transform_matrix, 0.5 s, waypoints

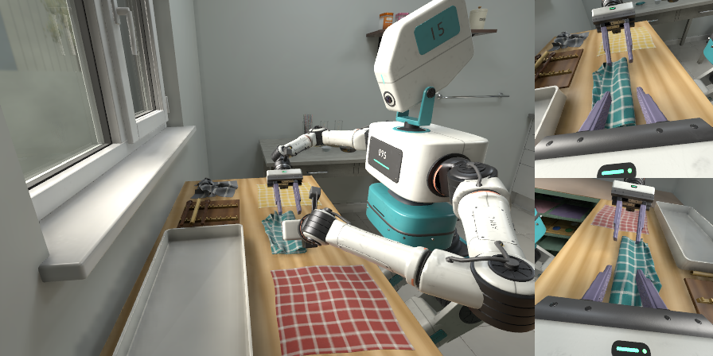R 419 -67 44, -1 85 -53, 100 2 0, 54. L 415 70 44, 1 -85 -53, -100 -2 0, 57. Base. Camera 561 803 485, -7 -94 -34, -100 8 -1
right matrix: -0.008 1.000 -0.014 0.419 0.528 0.016 0.849 -0.067 0.849 -0.001 -0.528 0.044; gripper: 0.054
left matrix: 0.006 -1.000 0.014 0.415 -0.531 -0.015 -0.847 0.070 0.847 -0.002 -0.531 0.044; gripper: 0.057
base: 0.000 0.000 0.000

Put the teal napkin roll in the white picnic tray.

right matrix: -0.007 1.000 -0.014 0.418 0.529 0.015 0.849 -0.050 0.849 -0.001 -0.529 0.020
left matrix: 0.007 -1.000 0.015 0.415 -0.531 -0.016 -0.847 0.052 0.847 -0.002 -0.531 0.019; gripper: 0.053
